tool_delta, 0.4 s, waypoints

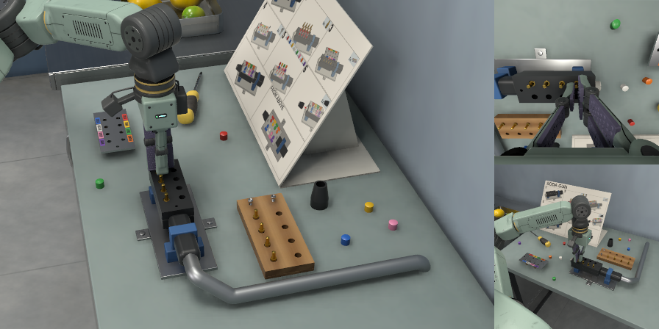R -141 819 1108, 0 100 0, -25 0 97, 4. Camera 905, 0 60 80, 100 0 0

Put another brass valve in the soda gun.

R500500499501500502515
